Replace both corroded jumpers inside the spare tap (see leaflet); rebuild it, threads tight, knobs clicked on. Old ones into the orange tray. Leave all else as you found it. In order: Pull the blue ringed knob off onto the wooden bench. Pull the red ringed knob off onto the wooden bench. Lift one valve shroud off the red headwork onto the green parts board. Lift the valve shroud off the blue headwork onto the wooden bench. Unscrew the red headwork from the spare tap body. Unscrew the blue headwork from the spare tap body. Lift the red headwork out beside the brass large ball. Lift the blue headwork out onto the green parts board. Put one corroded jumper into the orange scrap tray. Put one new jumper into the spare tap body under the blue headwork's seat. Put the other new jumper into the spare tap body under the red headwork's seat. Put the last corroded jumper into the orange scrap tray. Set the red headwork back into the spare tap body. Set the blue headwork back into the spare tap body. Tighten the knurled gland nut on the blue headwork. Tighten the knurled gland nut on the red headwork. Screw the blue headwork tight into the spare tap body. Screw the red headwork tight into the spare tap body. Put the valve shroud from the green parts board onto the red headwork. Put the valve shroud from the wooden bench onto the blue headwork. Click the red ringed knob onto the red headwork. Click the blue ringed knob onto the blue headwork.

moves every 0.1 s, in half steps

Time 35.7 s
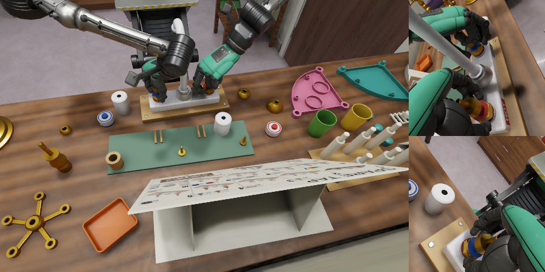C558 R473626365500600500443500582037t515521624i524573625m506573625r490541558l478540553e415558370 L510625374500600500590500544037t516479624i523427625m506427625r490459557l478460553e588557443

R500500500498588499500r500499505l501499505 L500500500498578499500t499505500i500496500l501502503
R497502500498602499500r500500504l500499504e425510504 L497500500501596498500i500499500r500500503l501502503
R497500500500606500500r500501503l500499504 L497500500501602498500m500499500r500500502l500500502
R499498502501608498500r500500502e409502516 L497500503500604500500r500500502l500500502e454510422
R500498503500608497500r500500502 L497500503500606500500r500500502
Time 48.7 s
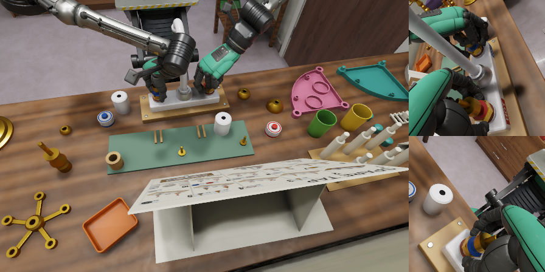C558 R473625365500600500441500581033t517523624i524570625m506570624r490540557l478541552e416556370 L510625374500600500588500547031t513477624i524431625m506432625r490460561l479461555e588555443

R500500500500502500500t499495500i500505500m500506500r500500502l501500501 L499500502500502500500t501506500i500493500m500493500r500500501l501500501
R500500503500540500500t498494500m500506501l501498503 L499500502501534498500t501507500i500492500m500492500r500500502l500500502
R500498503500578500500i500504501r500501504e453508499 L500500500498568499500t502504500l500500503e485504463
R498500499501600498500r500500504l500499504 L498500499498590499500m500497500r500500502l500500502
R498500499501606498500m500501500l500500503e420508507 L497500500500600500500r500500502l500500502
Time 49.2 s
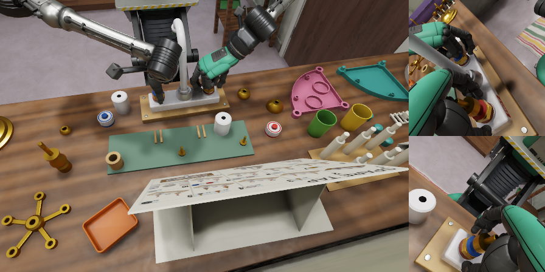C558 R474625365500600499481500598045t515517624i524577625m506577625r490541561l478539556e408558370 L510625374501600499600499508045t515483624i524423626m506423625r490460563l479461558e586556436

R497500500501606498500r500500502l500501503 L496498502500604500500r500500502
R499498502498606499500r500500502l501500502e403498519 L497498503500606500500r500500502
R500498503498608499500r500500502 L499502502501606498500e441502419
R499498502500608497500r500500502 L500500500501606498500
R500498500500608497500r500500502l500500501 L500500500500606497500
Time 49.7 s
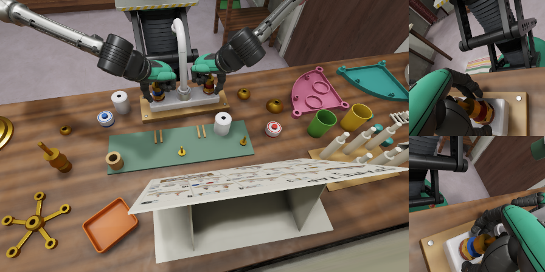C558 R473625365499600499570501571046t515516624i524577626m506577625r490540565l479539559e385558376 L509625375499600500565500424046t515483624i524423626m506423625r491460566l479461559e573559417

R500498500500606497500t500502500i500497500m500498500e426476533 L502500501500604497500t500498501i500503500m500503500e438496443
R502496501500596497500t500508500i500492500m500493500 L502500501500602497500t500492500i500508500m500508500
R502496501500584497500t500509500i500492500m500491500 L503500500500598497500t500495500i500506500m500506500e449488461
R503498503500556497500t500505500i500498500m500498500r500500499l500500499 L503502500500568497500t500494499m500503499r500500499
R502496501498526499500t500498500i500497500m500499500r499500500l501500500 L500500500500532497500t501490498i499503499m500502498r500500497l500499498
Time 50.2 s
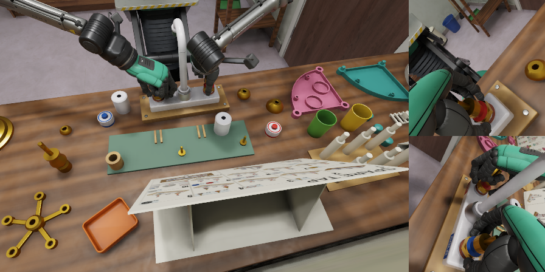C558 R473625365500600500600500502033t514522624i524570626m506570625r490540566l479539560e372552382 L509625374499600500487500401034t515478624i524429626m506429625r491460566l479461559e560557407

Rt501500500i500498500m500498500r499500500l501500500 L502500501t501487497i499505498m500504498l501500497
R502500501500500500500t501506499i500496499r500500499l500500499 Li499504499r500500497l501499497
Rt501512498i499495499m500495499r500500497l500500498 Lt501487497i500504499m500504499r499500497l501499498
Rt501515497i499494498m500495498l501500497 Ll500500498
Rr500500497 L502500501500498500500i500504500m500504500r500500497l500500498
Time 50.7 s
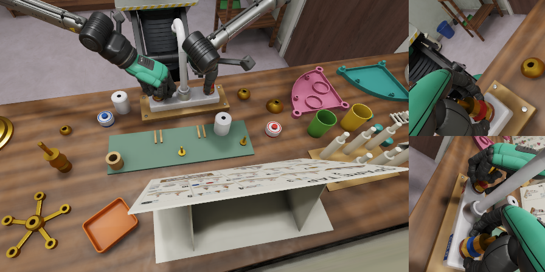C558 R473625365500600500600500499029t515523624i523567625m506567625r490540563l479539558e372552382 L509625374500600500483500401028t515475624i523433624m506432624r490460561l479460555e559557406

R502498501500476500500t501515497i499492498m500495498r500500497l501501497 L502500501500474500500l500500498
R502498501500444500500e516522490 L502500501500442500500t502487497i499505499m500505499r500499497l500499498
R502498501500424500500r500500497l500500498 L502500501500420500500i499506499l500499498e539504529
R500498503500406500500r500501497l500500498 L500498503500402500500t502486497r500499498l500499498
R499498502502388501500 L500498503500386500500r500499498
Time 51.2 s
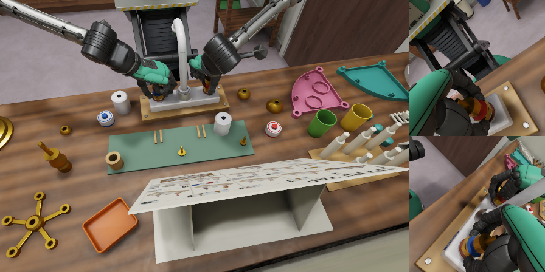C558 R473625365500600500592500539028t515524624i523567625m506566624r490540560l479539554e378556378 L509625374500600500525500403027t515475624i524433625m507433624r490459558l478459552e566558412

R499498502502380501500m500495499r500501498l500501498 L502498501500378500500e573502572
R499498502502378501500 L502498501500376500500
R499498502500376500500e609504473 L502498501500376503500t503486497r499498499e568490589
R499498502500378500500t501511497i500493498m500496498r500501499l500501499e609486478 L502498501500376503500t503488498i499505499r500499500
R499498502500386503500t500505499i500497499m500498499 L502496501499386502500t501495499i500502499m500502499
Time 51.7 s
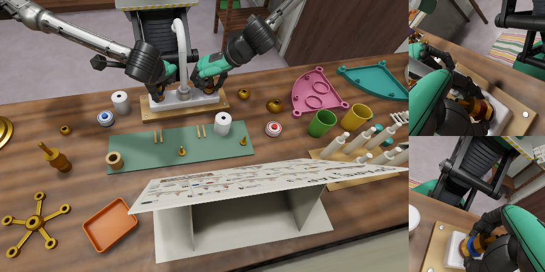C558 R473625365501600500498500600028t515524624i524567625m506566625r490541557l478541552e403559371 L510625374501600500599499488027t515474624i524432625m507433624r490457556l478459551e583557432

R497498500499398504500t499500500i500501500m500501500r500500501l500500501e579484495 L499496502499398502500t499501500i500500499m500499500r500501500
R498498499499414502500t500499500i499502500m500502500r500499501l500499501 L499496502500416503500t499502500i500499500r500501500
R498498499499448502500t500499500i499503500m500503500 L497496500499448504500t500502500i500498500m500498500
R498500499499478502500t500498500i500503500m500503500 L497498500499478502500t501502500m500498500
R498500499499492502500t500496500i500505500m500505500 L499500502500492500500t501503500i500495500m500495500
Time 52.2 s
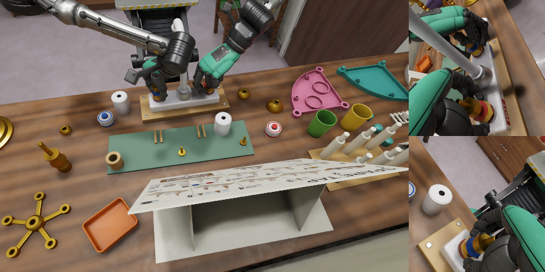C558 R473624365500600501440500580034t514521624i523570625m506569625r490541558l478540553e416557371 L510625374500600500589500546034t514478624i524430625m507430624r490458556l478459551e588554442

R498500499499508502500t500495500i500507500m500507500r500500502l501499502 L500500500500506500500t502506500i500493500m500494500r500501502l500501504
R500500500499548502500i500506500l501498503e474502499 L500500500498540499500t501506500m500494501r500501506l500501503
R500500500498584499500t501498500r500499506l501499505 L500500500498574499500t501503500r500501505l501503504
R498500499498602499500m500502500e428508503 L498500499500594500500l501501504
R497500500501606498500r500500504l500501503 L497498500500600500500r500500502l501501504
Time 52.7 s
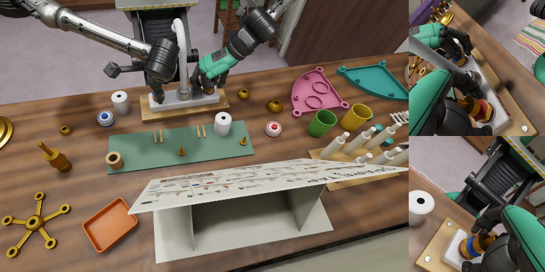C558 R473625365500600499485501599045t515517624i523577625m506577625r490540563l479539557e407558371 L510625374500600500600500504046t515484624i524423625m507423625r490460562l479461556e585557436

R499500502501608498500r500500502l500500502e409504513 L496498502500604500500r500500502
R499500502498608499500r500500502 L497500503501606498500r500500502l500500502e447508421
R499500502498608499500 L499500502501606498500r500500502
R500498500500608497500 L500498500501604498500r500500502e439496430
R502498501500608497500 L500502503500604497500
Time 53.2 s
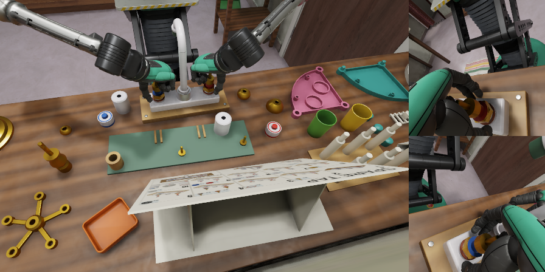C558 R473625365499600500573501569046t515516624i523577625m506577625r490540566l479539559e384557376 L509625375499600500562500422046t515484624i524423625m507423625r490460565l479461559e572559417

R502496501500606497500t500503500i500497500m500498500e429474533 L502500501500606497500t500497500i500503500m500504500e438492443
R502496501500596497500t500509500i500492500m500492500 L502502501500604497500t500491500i500509500m500509500
R502496501498582499500t500511500i500489500m500489500 L503502500500596497500t500498500i500503500m500502500
R502496501498552499500t500502500i501500500m500500501 L503500500500562497500t500494499i499502500m500502499l500500499e472490478
R502496501500524497500t500505499i500499500m500499500r500500499l500501499 L502500501500528497500t500490498i499502499m499503498r500500497l500500497
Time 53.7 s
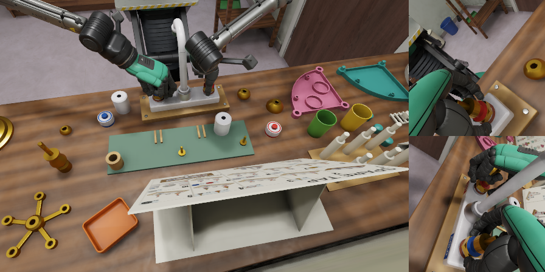C558 R473624365499600500600501499031t514523625i524569625m506570625r490540566l479539559e372551382 L509625375499600500485500401037t516480624i524428625m507428625r490460565l479461559e560557406

Rt502511497i500497499m500498498r500500497l501500497 Lt500486497i499505499m499506498l501500497
R502500501498498499500t502514497i499494499m500494498l501500497 L502498501498494499500r500500497l501499497
R502500504500474500500m500496499r500500497l501501497 L500498503498456499500t501487498i500504500m500504500r500500497l501499497
R502498504500450500500t502514497i499494499m500496500r500500497l501500497 L500498503500414500500t501487498e540508530
R503498503500430500500t501513497m500496499r500500497l500500498 L502498501502390501500i500505499r500500497l500500498
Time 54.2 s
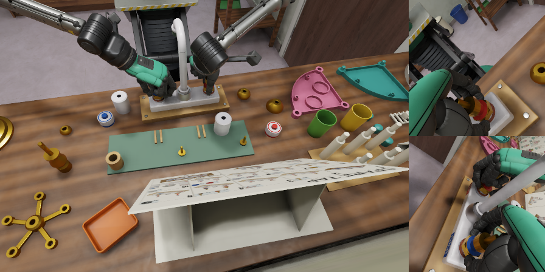C558 R473624365500600500599500513028t515526624i523568625m506568624r490540562l479540555e373553381 L509625374500600500511499401029t515476624i524432625m506434624r491460561l479460555e563558408

R502498504500420500500r500500497l500500498 L502498501502386501500t501485497i499506499m500503499r499500497l500500498
R500500503500416500500t501514497i500494499m500496499r500500497l500500498e552518474 L500498503500386500500t502486497m500504499l500500498e567502566
R500500503502414501500l500501498 L500498503500384500500r500499498l500499498
R500500503502412501500 L500498503502384501500t503486497
R499500504502412501500r499501499l500501499e573508474 L500498503500386503500r500499499l500499499e560490584
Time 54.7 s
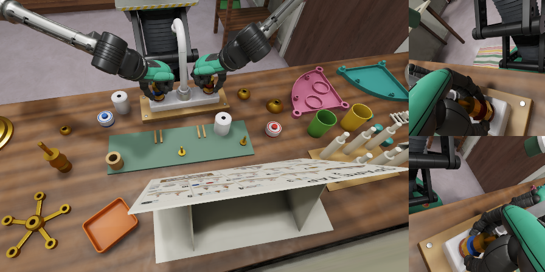C558 R473624365500600500564500577027t515526624i524568625m506568624r491540558l479540552e386558375 L509625374501600500590499457028t514476624i524432625m506434624r490459557l479459552e579559425

R499500504502412501500 L502498501499386502500
R500500503502414501500 L500498503499388502500r499499499l500499499
R499500502502416501500r500501499l500501499e573496487 L500498503500400503500
R499500502499418502500t501512497i499495499 L499496502500412503500t501489498i499506499m500503499
R499500502499418502500t500505499i500498499m500498499 L497496503500418503500t501495499i500502499m500501499
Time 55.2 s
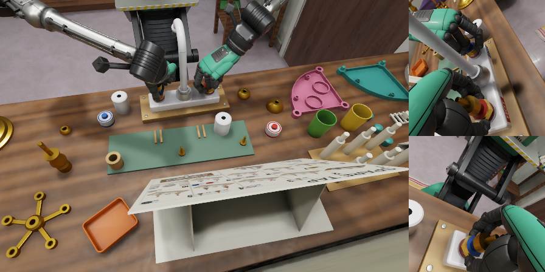C558 R473624365501600500493500600027t514526624i524568625m506568624r490541557l478541551e405557371 L510625374501600501589499547027t516475624i523431625m506434624r490458556l478458551e588555442

R499500502500418503500t500499500i500501500m500501500r500499501l500499501e561490497 L496496502499422502500t500501500i500499500m500499500r500501501l500501501
R497500500500440503500t500499500 L496496502499444502500t500501500m500499500
R497500500499470502500t500499500i500502500m500502500 L497496500499472502500t500502500i500498500m500498500
R497500500500490500500t500498500i500503500m500503500 L497498500499488502500t500502500i500497500m500498500
R498498499500496500500t501499500i500502500m500502500 Lt501500500i500499500m500499500
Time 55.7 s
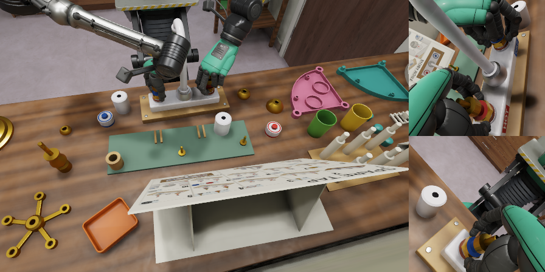C558 R473625365500600500452500588033t513523624i524570625m506570624r490540558l478540552e413556370 L510624374500600500562500578033t515478624i524429625m506431624r490459557l478459552e589555445

R500490500m500500501 L500490500500498500500
R502478501t501503500i500499500m500500501r500500506l501499506 L500476500t500497500i500501500m501500501r500501507l501502506
R500470500t501506500i500495500m500496500r500500508l501499508 L500468500t499494500i500505500m501503501r500501509l501502508
R500468500m500495500 L499468502m500504501e502482501
R500478500t500505500i500495500 L500478500t500495500i500505500m500505500
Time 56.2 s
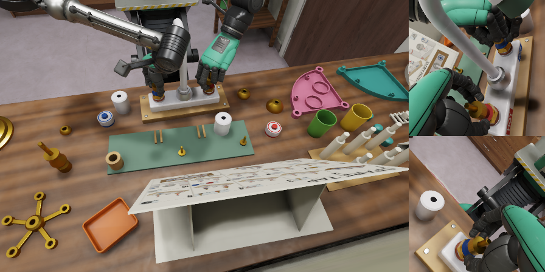C558 R473620365500600500451500587027t515526624i524568625m506569625r490540564l479539558e413554370 L510620374500600500561500579028t515474624i524431625m507432625r490460564l479461558e590553446

R500490500t500504500i500495500m500496500 Lt500495500i500505500m500506500
Rt500504500i500495500m500495500 Lt500495500i500505500m500506500
Rt500499500i499495500 Lt500501500i500505500m500501500
Rt500504498i499499499m500499499l500500499 Lt500495498i500501499m500502498
Rt501511497i499497499m500498498r500500498l500500498 Lt501488497i499503499m500504498r500499498l500499498
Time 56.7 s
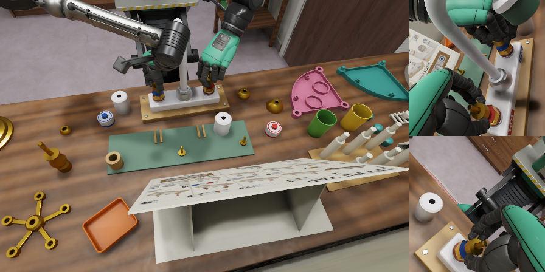C558 R473618365500600500451500587021t515527625i524562626m506563625r490540566l479539560e413554370 L510618374500600500561500579021t515473625i524437626m506437626r490460566l479461560e590552446

Rt502517495i499495498m500496497r500500497l500500497 Lt501486497m500505498r500500497l501500497
Rt501515496m500494498r500500497l501500497 Lt501489497i499504499l501499497
R499494502t501513497i499492498r500500497 L499494502r500500497l501499497
R499488502r500500497l501501498 L499488502i499505498m499506498r500500497
R500488500r500500497l500500498 L500488500l500500498
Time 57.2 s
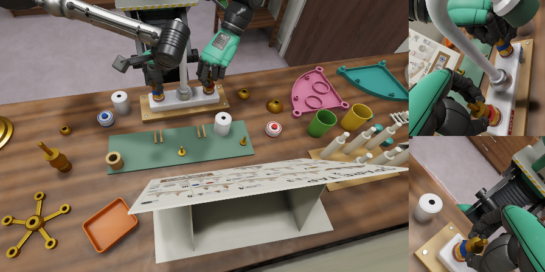C558 R473617365500600500451500587018t515531624i524563626m506564625r490540561l479540556e412553370 L510617374500600500561500579019t515470624i523436625m506437625r490460562l479460555e590552446

Rt501513496r500500497l500500498 Lr500500497l500500498
R500496500 L500496500
Rr500501498l500501498 Lt501488497i500506499m500506498r500499497l500499498
Lt501486496m500507497l500499498
Li499507498r500499498
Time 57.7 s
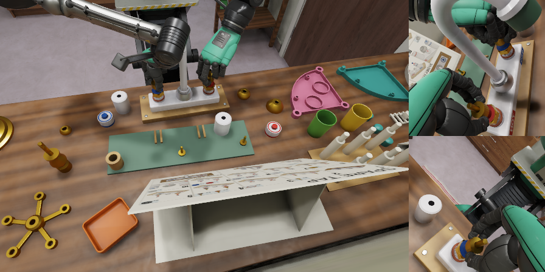C558 R473616365500600500451500587018t515531624i524563626m506564625r490541558l479541553e412553370 L510616374500600500561500579018t515470624i524437625m506437625r490459558l478459552e590552446

Rr500501499l500501498 Lr500499499l500499499
Lr500499499
R500488500 L499486502
R500470500r499501499 L500468500
R497454497500514500500e490474499 L507452498t500486496r500499499
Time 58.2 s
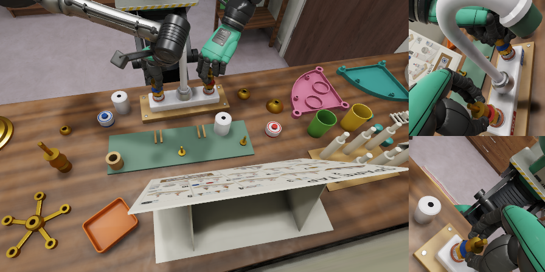C558 R473614365500600500451500587018t515531624i524563626m506564625r490542557l478542551e412552370 L510613374500600500561500579018t515470624i523437625m506437625r490458556l478458551e590551447

R497446492500534500500 L517446496500498500500
R492456482500556500500 L531458492500494500500
R487474470500572500500 L545480488500494500500
R482492460500580500500e442500505 L556500485500494500500
R480504456500580500500e440500508 L557508483500494500500
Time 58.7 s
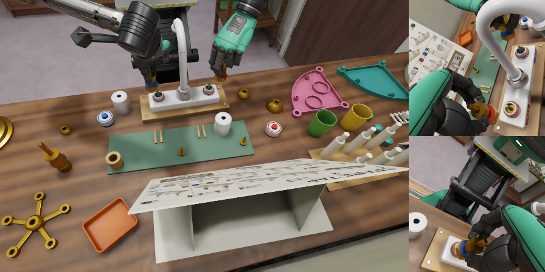C558 R471605360500600500493500600018t515531624i524563626m506564625r490542556l478542551e402549371 L517605372500600500559500581018t515470624i523437625m506437625r490457556l478458551e592549453

R480510456498580499500e437504511 L559516485500494500500
R480516456498580499500e436508516 L557520486500494500500
R479520455498580499500e436508518 L554526486500494500500
R477522453498580499500e439508521 L553530488500494497500
R479526455498582499500e441508522 L550534488498494499500
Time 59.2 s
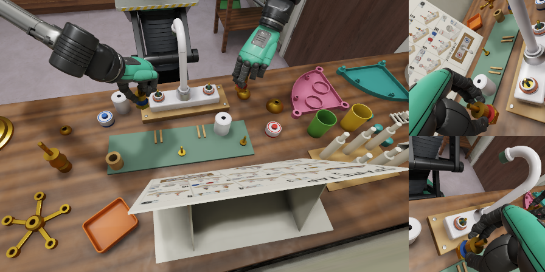C558 R465609347499600500568500574018t515531624i524563626m506564625r490542556l478542551e386550374 L533612368500600500554500584018t515470624i523437625m506437625r490457556l478458551e592550458

R481528454498582499500e444506525 L549534487500494500500
R480536459498580499500e449506525 L543542490500496500500
R482542460498580499500e455504524 L535546491498496499500
R487554470498572499500e467506519 L527554494
R490566481498560499500 L521556494500496500500
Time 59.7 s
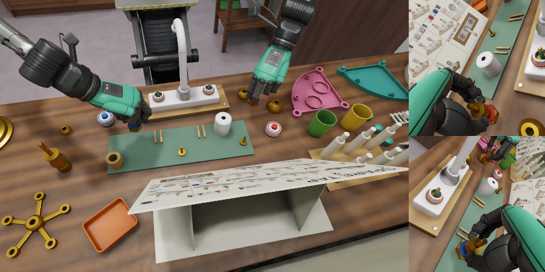C558 R460620336500600501599500511018t515531624i524563626m506564625r490542556l478542551e374552380 L543623365500600500551500586018t515470624i523437625m506437625r490457556l478458551e592552459

R495562490497538500500 L513552498
R498552499497516500500t500511497i499493498r500501499 L504544501t500487497i499506499m500506498
R502532501t500505499i499497499m500497499 L500528500t500494499i500503499m500503499
R499516502t500499500i500501500m500501500r500499500 L500514500t500501500i500500499m500499500
R500504500r500499500 L500504500i500499500
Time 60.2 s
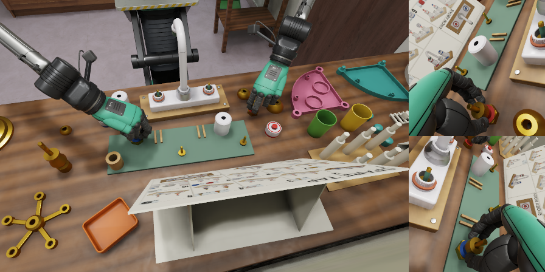C558 R460631334500600500600500493020t515529624i524564626m506565625r490542556l478542551e373555381 L545633364500600500550500587020t514471625i524437625m506437626r490457556l478458551e592554456

R500500500500498500500t500499500i500502500m500502500 L499500502500498500500t500501500i500498500m500498500
R502500501500496500500t500498500i500502500m500502500 L499500502500496500500t500501500i500497501m500498500
Rt500496500i500504500m500504500 Lt500504500i500496500m500496500
Rt500490500i500509500m500509500r500499502l500499504 Lt500508500i500492500m500491500r500500503l501502503
Rm500507500r500499506l500499503 Li500493500r500501504l500501503
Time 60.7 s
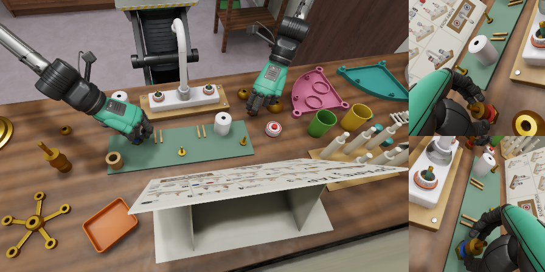C558 R460631334500600500600500495031t515524625i524569626m506570625r490541557l478541551e373556381 L545634364500600500548500588030t514476625i524431625m506431626r490458557l478459552e592554456

Rt500495500r500499504l501498505 Li500495500r500502507l500502505
Rr500500503l500500503 Lr500501504l500501503
R499494502r500501504l500500503 Lt501501500r500500504
R499478502l500500503 Lr500500502l500500502
R500460500r500500502l500500502 Lr500500502
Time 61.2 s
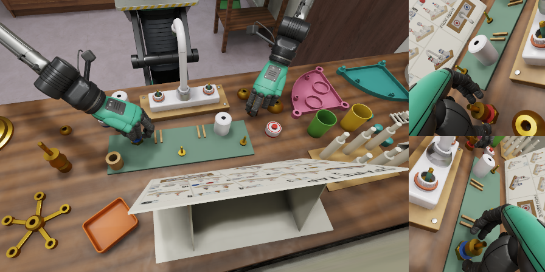C558 R460630335500600500600500495041t515519624i524574626m506574625r490541564l478540557e373555381 L545634364500600500548500588040t515481625i524426625m506426626r490459564l478460557e592555456

R500448500r500500502e493474502 Lr500500502
R500446500r500499501l501500501 Ll501500501
R503452497r500499501 Lr500501501l501500501
R503466497l501499501
R500492500r500500501 Ll500501501
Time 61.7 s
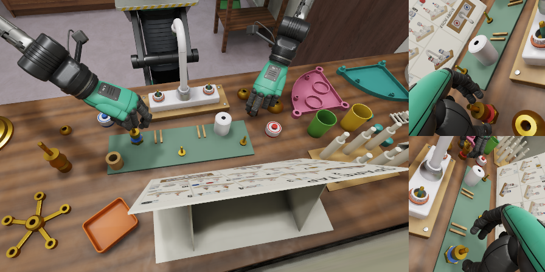C558 R460618334500600500600500495041t515519624i524574626m506574625r490540566l479540559e372550382 L545634364500600500548500588040t515481625i524426625m506426626r490460566l479460559e592555457

R497514503
R497516503
hold
R500500500
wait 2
Rt501496501i499505501m500495497
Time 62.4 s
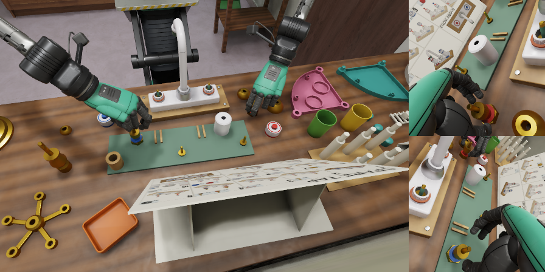C558 R460620334500600500600500495041t515519625i524575626m506574625r490540566l479539560e371551382 L545634364500600500548500588040t515481625i524426625m506426626r490460566l478461560e592555457

Rt500487501i496516501m499479485
Rt500476500i493525499m499473469
Rt500474498i493524497m500477457
Ri495515497m501489470
Rm501498483
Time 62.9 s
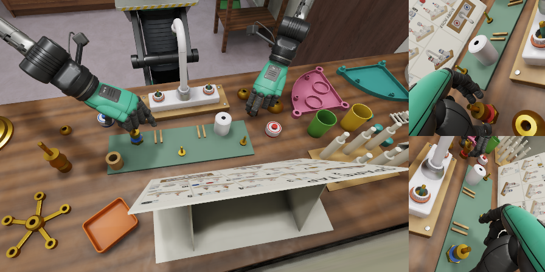C558 R460620334500600500600500495069t515490624i516604624m506543581r490540566l479539560e371551382 L545634364500600500548500588040t515481625i524426625m506426626r490460566l478461560e592555457

Rm501500493
hold
R500498503500502500500t500507501i500497501 L500494500
R505496512500506500500t500513501i499492501 L500478500
R509494524500508500500t500515501i500489502 L500462500
